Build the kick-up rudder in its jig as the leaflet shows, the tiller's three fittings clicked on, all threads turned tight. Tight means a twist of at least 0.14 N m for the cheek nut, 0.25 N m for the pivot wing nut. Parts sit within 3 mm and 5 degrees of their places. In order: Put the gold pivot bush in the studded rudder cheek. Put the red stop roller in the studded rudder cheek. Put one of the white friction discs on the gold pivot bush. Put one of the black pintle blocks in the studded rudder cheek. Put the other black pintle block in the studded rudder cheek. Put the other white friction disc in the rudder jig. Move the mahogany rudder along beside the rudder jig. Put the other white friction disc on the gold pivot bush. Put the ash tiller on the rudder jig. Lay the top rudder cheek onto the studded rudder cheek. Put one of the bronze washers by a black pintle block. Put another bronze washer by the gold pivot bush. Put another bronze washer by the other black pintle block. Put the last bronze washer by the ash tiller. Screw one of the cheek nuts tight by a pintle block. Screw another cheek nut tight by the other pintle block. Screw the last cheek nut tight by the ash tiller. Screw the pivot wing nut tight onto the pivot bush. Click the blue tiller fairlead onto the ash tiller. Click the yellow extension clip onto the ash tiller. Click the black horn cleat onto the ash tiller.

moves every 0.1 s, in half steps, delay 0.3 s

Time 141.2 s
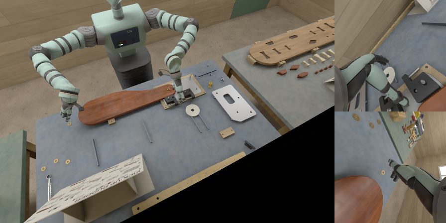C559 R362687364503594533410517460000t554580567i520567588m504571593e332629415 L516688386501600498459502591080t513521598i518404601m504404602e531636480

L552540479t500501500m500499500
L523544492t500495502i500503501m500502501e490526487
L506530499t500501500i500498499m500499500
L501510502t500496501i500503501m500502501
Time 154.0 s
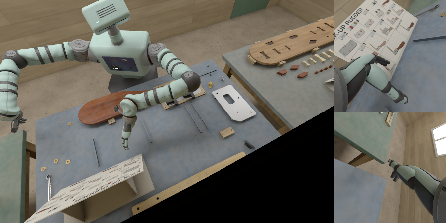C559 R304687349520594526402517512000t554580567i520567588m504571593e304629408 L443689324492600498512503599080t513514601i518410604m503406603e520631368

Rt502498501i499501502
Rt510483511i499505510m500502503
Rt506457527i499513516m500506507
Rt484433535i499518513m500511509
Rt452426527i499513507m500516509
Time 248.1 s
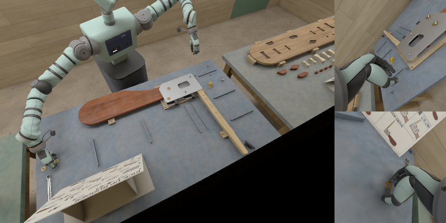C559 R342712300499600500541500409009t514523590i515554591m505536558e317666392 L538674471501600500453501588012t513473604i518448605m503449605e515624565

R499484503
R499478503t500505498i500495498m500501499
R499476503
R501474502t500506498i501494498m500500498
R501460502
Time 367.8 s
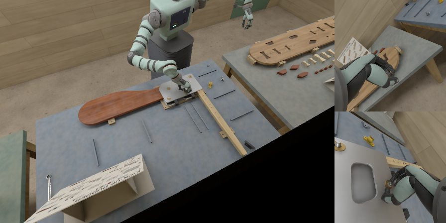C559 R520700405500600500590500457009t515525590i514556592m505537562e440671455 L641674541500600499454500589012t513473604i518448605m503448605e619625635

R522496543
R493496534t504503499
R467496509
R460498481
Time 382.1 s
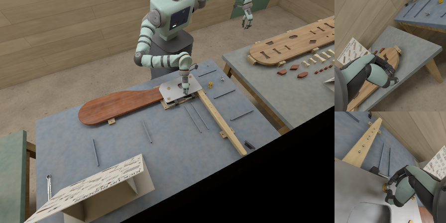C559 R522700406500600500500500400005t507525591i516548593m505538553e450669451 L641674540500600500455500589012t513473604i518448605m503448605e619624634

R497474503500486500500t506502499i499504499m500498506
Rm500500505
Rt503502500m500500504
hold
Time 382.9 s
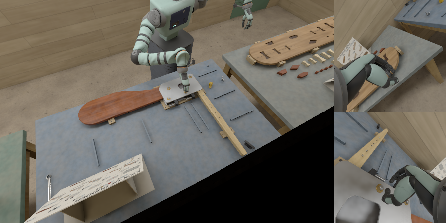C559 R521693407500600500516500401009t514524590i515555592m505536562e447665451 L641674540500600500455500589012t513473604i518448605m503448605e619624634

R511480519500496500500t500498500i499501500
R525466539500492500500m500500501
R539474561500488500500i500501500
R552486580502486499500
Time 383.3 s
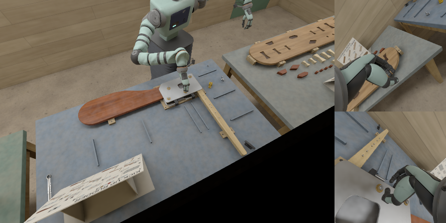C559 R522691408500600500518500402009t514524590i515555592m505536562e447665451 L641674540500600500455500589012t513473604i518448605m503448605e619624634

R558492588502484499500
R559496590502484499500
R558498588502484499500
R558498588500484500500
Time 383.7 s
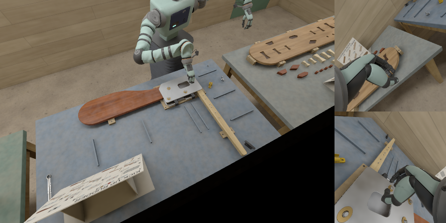C559 R533688424500600500528500404011t514523590i515556592m505536563e454664449 L641674540500600500455500589012t513473604i518448605m503448605e619624634

R559496590500484500500e567506498
R559496590502484499500e572506500
R559498590502484499500e574500504
R558498588502484499500e576496507
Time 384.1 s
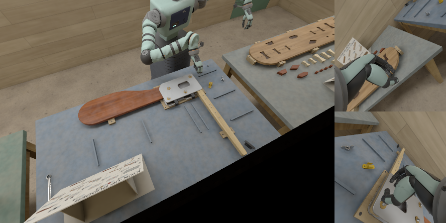C559 R546688444500600499539499408011t514522590i515556592m505536563e467664448 L641674540500600500455500589012t513473604i518448605m503448605e619624634

R558500588502484499500e576498513
R555510587502484499500e576508518
R547528573502486499500e561528523
R534546555502486499500
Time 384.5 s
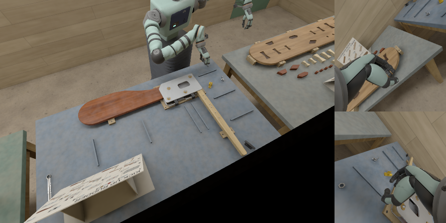C559 R559688464500600500550500413011t514522590i515556592m505536563e484663450 L641674540500600500455500589012t513473604i518448605m503448605e619624634

R517550532501490497500
R503544512
R496524502
R496506500
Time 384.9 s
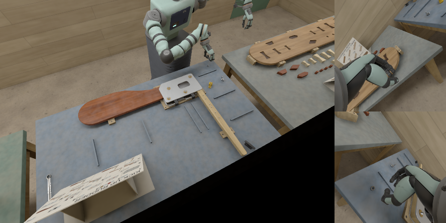C559 R568698476500600500558500419011t514522590i515556592m505536563e493670454 L641674540500600500455500589012t513473604i518448605m503448605e619624634

hold
R498498501
hold
hold
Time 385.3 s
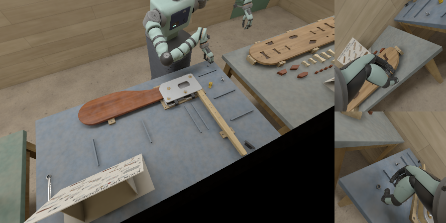C559 R568701477501600500558500419011t514522590i515556592m505536563e492673455 L641674540500600500455500589012t513473604i518448605m503448605e619624634

hold
hold
hold
R496496500
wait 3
R504506498500474500500
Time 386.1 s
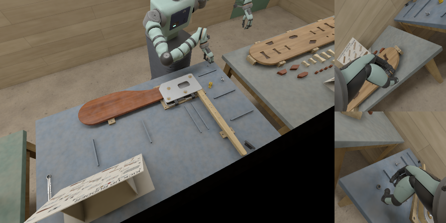C559 R568701476501600500558500419011t514522590i515556592m505536563e492673455 L641674540500600500455500589012t513473604i518448605m503448605e619624634

R510514498500448500500
R508518499498442501500
R506520499498444501500
R504522500499454498500
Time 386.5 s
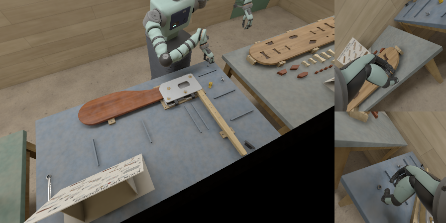C559 R569703476500600501573501431011t514522590i515556592m505536563e489677455 L641674540500600500455500589012t513473604i518448605m503448605e619624634

R500522500501466497500
R498520501501482497500
R498518501
R498518501
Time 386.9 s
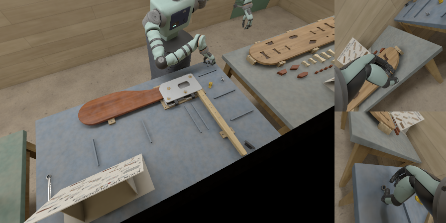C559 R570708476499600500592500461011t514522590i515556592m505536563e482682456 L641674540500600500455500589012t513473604i518448605m503448605e619624634

R498514501500500500500
R496506500
R496504500
hold
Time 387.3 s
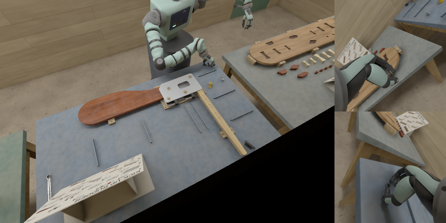C559 R571712476500600500593500463011t514523590i515556591m505536563e481684457 L641674540500600500455501589012t513473604i518448605m503448605e619624634

hold
Rt501505500i500496501
R496502502
hold
Ri500496501
Ri500496501
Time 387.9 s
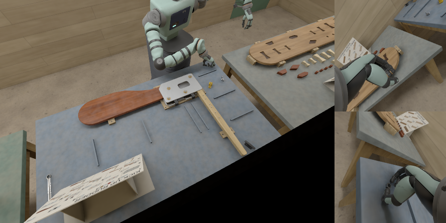C559 R570713476500600500593500463009t514524590i515555591m505536563e481685457 L641674540500600500455500589012t513473604i518448605m503448605e619625634

hold
Rt500497500i500500501
Rt500500499i500499499m500500499
R496502500t500504498i501496498m500500497
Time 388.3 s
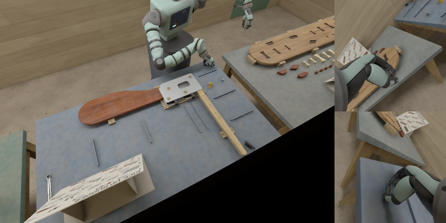C559 R571712476500600500593500463004t515527590i515551591m505536563e481685457 L641674540500600500455500589012t513473604i518448605m503448605e619625634

Rt500506498i501494498
Rm500500497
R498498501m500500497
Rt501505498i501494498
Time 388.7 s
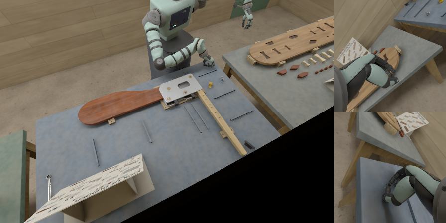C559 R570713476500600500593500463003t515527589i515550590m505536561e481685457 L641674540500600500455500589012t513473604i518448605m503448605e619625634

Rt501506498m500500497
hold
hold
R496498502m500500498
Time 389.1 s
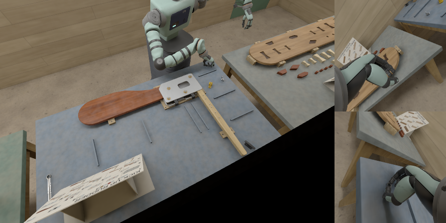C559 R570713476500600500593500463003t515528590i515549590m505536558e481685457 L641674540500600500455500589012t513473604i518448605m503448605e619625634

R496494502
R497488499
R497482499i501494497m500501498
R498478501
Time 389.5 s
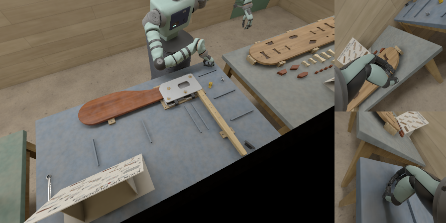C559 R570713476500600500593500463002t515528590i515549591m505536555e481684457 L641674540500600500455500589012t513473604i518448605m503448605e619625634

R498476501
R496468502
R496454502
R494440496500494500500
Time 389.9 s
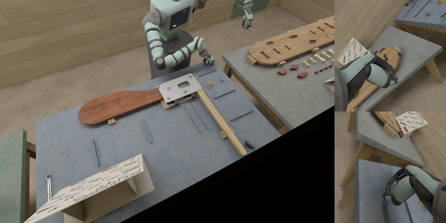C559 R571708476500600500593500463003t515528590i515549591m505537553e482682456 L641674540500600500455500589012t513473604i518448605m503448605e619624634

R485426487500482500500
R469428470500472500500e469466481
R450446448500466500500
R437466434501464502500
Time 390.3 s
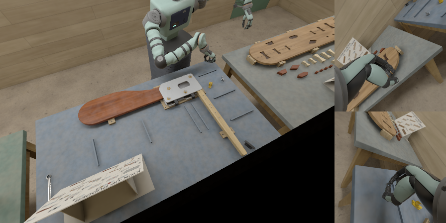C559 R569696475500600499595500469003t515528590i515549591m505537553e482674452 L641674540500600500455500589012t513473604i518448605m503448605e619624634

R432482428501464502500
R429492427502464499500e427506503
R428496425500462500500e437510507
R431500426500462500500
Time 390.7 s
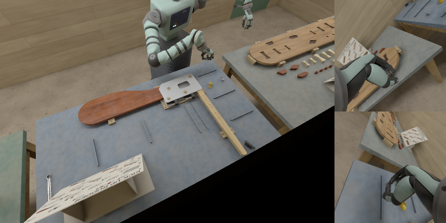C559 R559688463500600499600500492003t515528590i515549591m505537553e466670449 L641674540500600499455501589012t513473604i518448605m503448605e619625634

R431504426501464502500
R437514434501466502500
R450526448500470500500
R467532467498478501500
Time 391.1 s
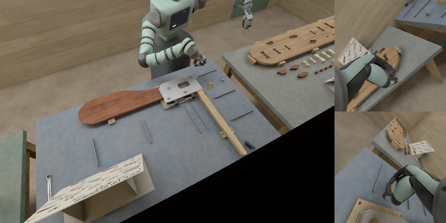C559 R542688444501600500597499524003t515528590i515549591m505537553e454671451 L641674540500600499455501589012t513473604i518448605m503448605e619625635

R483532486499486503500
R494524496499492503500
hold
hold
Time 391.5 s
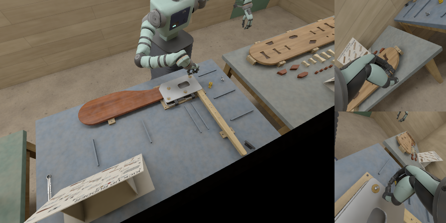C559 R535694436501600500592499540003t515528590i515549591m505537553e451674452 L641674540500600500455500589012t513473604i518448605m503448605e619625634

R498498501
hold
hold
hold
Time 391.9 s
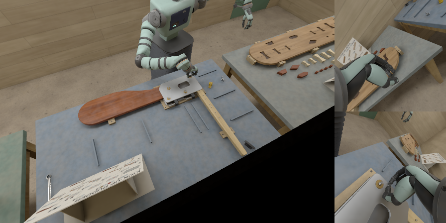C559 R534697436500600500591500542003t515528590i515549591m505537553e451674452 L641674540500600500455500589012t513473604i518448605m503448605e619625634

hold
R499498503
hold
R499498503
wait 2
R495498509499500498500
R492498517498500495500
R490496518496500495500
R492498512
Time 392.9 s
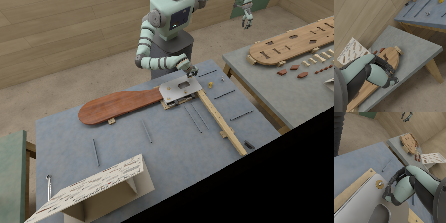C559 R535697436500600500591500542003t515528590i515549591m505537553e451675452 L641674540500600500455500589012t513473604i518448605m503448605e619625634

R496504506
R497508503
R498508501
R498508501
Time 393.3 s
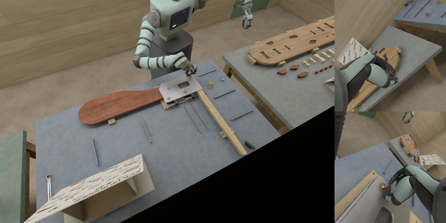C559 R533697439502600497591499542003t515528590i515549591m505537553e448676453 L641674540500600500455500589012t513473604i518448605m503448605e619625634

R499506503e504514505
R499502503499502498500
R498498501499516498500
R498498501500534500500
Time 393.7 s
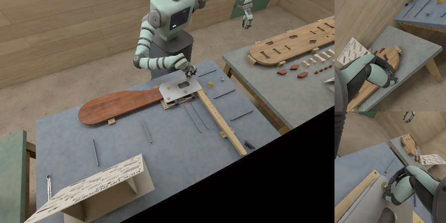C559 R533700439502600498591499542003t515528590i515549591m505537553e448678454 L641674540500600500455500589012t513473604i518448605m503448605e619625634

R496498502500562500500
R496500502500588500500e466498511
R495500502500598500500
R495498502500600500500e495490498
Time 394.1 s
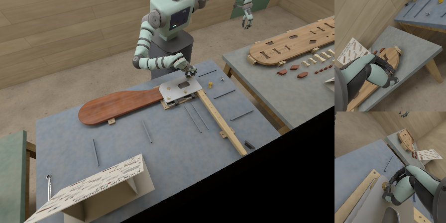C559 R533700439502600497597499523003t515527590i515549591m505537553e443678456 L641674540500600500455500589012t513473604i518448605m503448605e619625634

R495498504500600500500
R498498505498600501500
R498496505498600501500e558490478
R498496505498600501500
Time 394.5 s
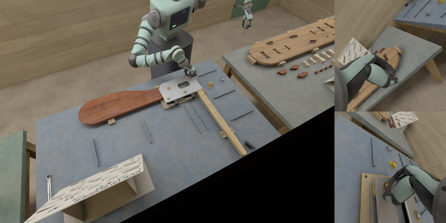C559 R532700439499600497587499451002t514528589i515549591m505537553e442676455 L641674540500600500454500589012t513473604i518448605m503448605e619625634

R498498505498600501500
R501496506498592501500e578424469
R500496504498558501500
R498494501498522501500e523458492
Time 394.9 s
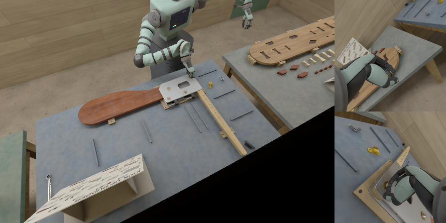C559 R532700440497600499529500404002t514529589i515549591m505537553e455671450 L641674540500600500455500589012t513473604i518448605m503448605e619625634

R498496501499506503500
hold
R499496503
hold
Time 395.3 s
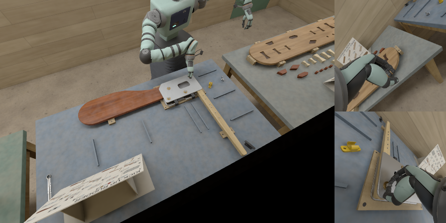C559 R532700440497600499493498400002t514529589i515549591m505537553e462660447 L641674540500600500455500589012t513473604i518448605m503448605e619624634

Rt501504499i501495498
Rt500501499i500498499
Rt500499500i500501500e502494499
Rt500499500i500501500
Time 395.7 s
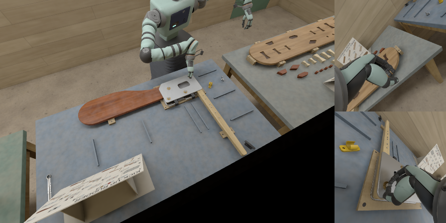C559 R532700440496600499493498400002t514529590i515550591m505537553e462659447 L641674540500600500455500589012t513473604i518448605m503448605e619624634

Rt500498500i500502500
Rt500497500i500502500
hold
Rt500499500
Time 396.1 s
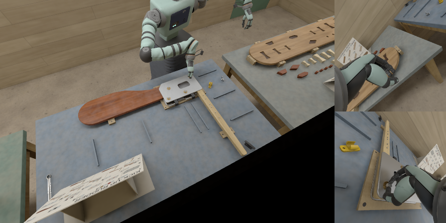C559 R532700440496600499493498400005t514527590i515552591m505537553e462658447 L641674540500600500455500589012t513473604i518448605m503448605e619624634

R498496501499500498500i499501500m500499503
R497496497502500495500t501499501i500501500m500500505
R493496494503500492500m500500505e485498500
R479496497i500501500m500500505
R471496500m500500505
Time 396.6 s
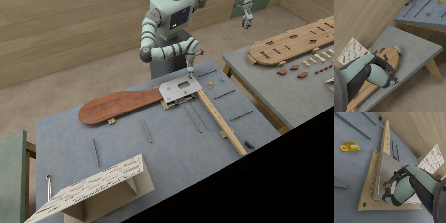C559 R532700440497600499493498400007t514525590i515553591m505537554e461659447 L641674540500600500455500589012t513473604i518448605m503448605e619624634

R487498491500494500500
R512498479500486500500m500500502
R535498486500484500500m500500501
R544496504500484500500
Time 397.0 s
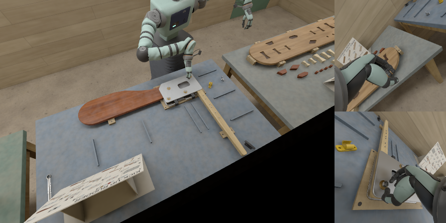C559 R528700439500600500494500400009t515524590i515555592m505537561e456658448 L641674540500600500455501589012t513473604i518448605m503448605e619624634

R523498522500484500500
R495498533500486500500t508503498
R465498520500484500500t503502499
R452496500500484500500t501501500e442516513
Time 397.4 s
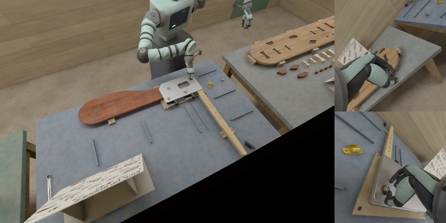C559 R534699439500600500506500400011t510522592i515555592m505537562e459661448 L640674540501600499455501589012t513473604i518448605m503448605e619625634

R475496479500484500500
R514498467499486498500
R541500484500486500500
R547498507500484500500
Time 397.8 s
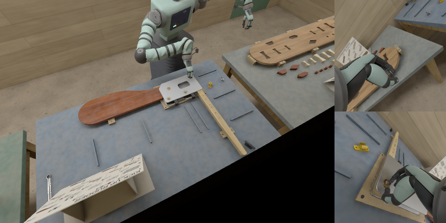C559 R529700440500600500518500402009t515525591i515555592m505537562e450663449 L641674540500600500455500589012t513473604i518448605m503448605e619624635

R519498527499484498500t504502499
R483498530500486500500t506504497
R457498513500484500500t502502499
R456496489500484500500t500501500
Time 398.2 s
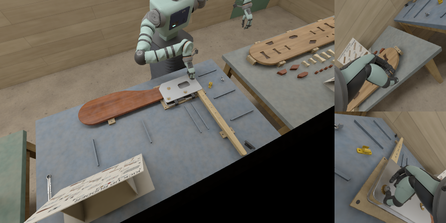C559 R535700440500600500532500405010t513523591i515555592m505537562e454666449 L641674540500600500455500589012t513473604i518448605m503448605e619625634

R486496474500484500500
R524496471500484500500t499500500
R544498495500486500500
R542498520500486500500
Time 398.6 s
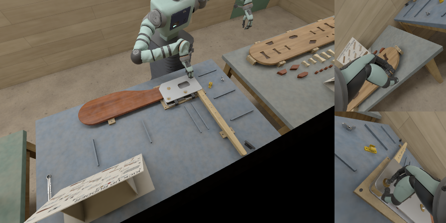C559 R528700439500600499542500409009t515525591i515555592m505537562e445664451 L641674540500600500455500589012t513473604i518448605m503448605e619624635

R510498531501484497500t505502499
R475498527500484500500t507504498
R457498502500484500500
R459496477500486500500t500501500e452496515
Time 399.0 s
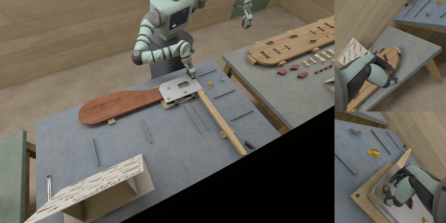C559 R534700440500600500554500416010t513523591i515555592m505537562e448667451 L641674540500600500455500589012t513473604i518448605m503448605e619625634

R492496473500486500500t499500500i500497499e489508505
R530498480500484500500
R546498503500484500500
R536498530500484500500
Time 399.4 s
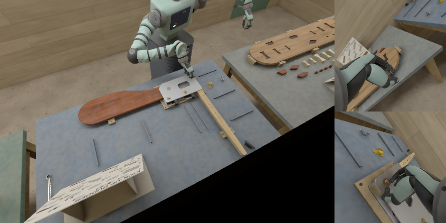C559 R528700438500600500562500422008t515525590i515555592m505537562e440666453 L641674540500600500455500589012t513473604i518448605m503448605e619624635

R503498536501484497500t506502499
R471498522499486498500t507504498
R457498493500486500500t503502499
R466498469501484502500t500501500i500499500
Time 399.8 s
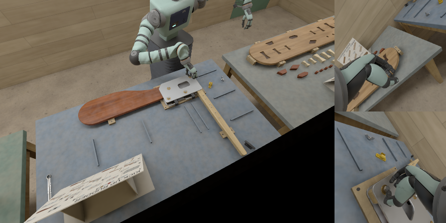C559 R535700440500600500572500430011t511522591i515554591m505537562e443668452 L640674540500600500455500589012t513473604i518448605m503448605e619625634

R498498472500484500500
R534498487500484500500
R542498516500484500500t500499500
R526496539500486500500
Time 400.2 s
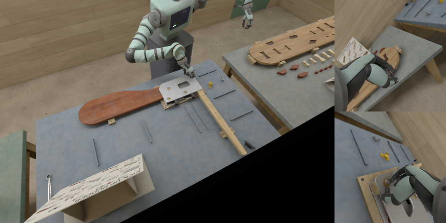C559 R529700437500600500580500439008t515525590i514555592m505537562e437666454 L641674540500600499454501589012t513473604i518448605m503448605e619624635

R493496534499486498500t504502499
R466496513500484500500t505503498
R461496482500484500500
R474498461500484500500t500501500
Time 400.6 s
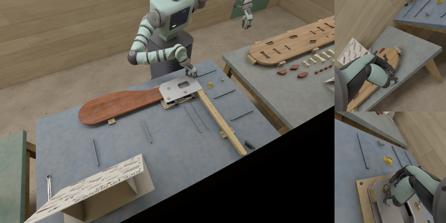C559 R534700441500600500587500450010t514523591i515555592m505537562e440667453 L641674540500600500455500589012t513473604i518448605m503448605e619624634

R507498473500484500500
R536498497500486500500
R536498525500486500500
R517496543500484500500
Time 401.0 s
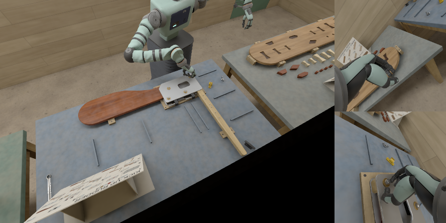C559 R530700437500600500592500461009t515524590i514555592m505537562e436666454 L641674540500600499454501589012t513473604i518448605m503448605e619624635

R485496531500484500500t503502499e485506507
R462496504500484500500t504503498
R467498476500484500500t501501500
R485498456500486500500
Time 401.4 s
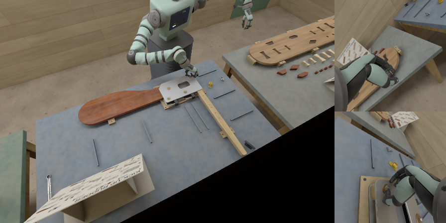C559 R534700441500600500596500472010t513523591i515555592m505537562e438668454 L641674540500600500455500589012t513473604i518448605m503448605e619625634

R514500474500486500500
R536498508500484500500
R528496533500484500500
R506496546500484500500
